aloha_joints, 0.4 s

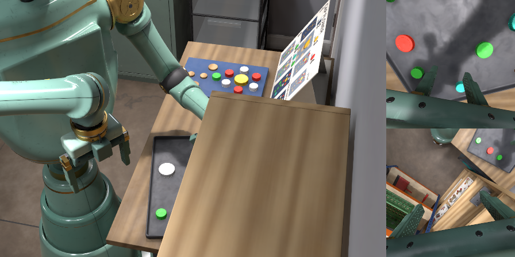R joints 123 20 -108 82 -95 106 -157, 482 -93 478, 0 0 -100, 0 100 0, 110. L joints 11 21 -7 99 71 -131 79, 391 310 87, -1 -1 -100, -35 94 0, 51. Torso joints 458. Base. Camera 1225 -389 1348, -58 42 -70, 61 79 -3
[0.193, 0.366, -0.124, 1.720, 1.232, -2.291, 1.372, 0.46, 2.143, 0.345, -1.884, 1.429, -1.655, 1.857, -2.735, 1.00, 0.458, 0.000, 0.000, 0.000]

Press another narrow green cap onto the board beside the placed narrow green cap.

[0.409, 0.260, -0.248, 1.451, 1.102, -2.168, 1.322, 0.46, 2.143, 0.346, -1.884, 1.430, -1.655, 1.857, -2.734, 1.00, 0.458, 0.000, 0.000, 0.000]
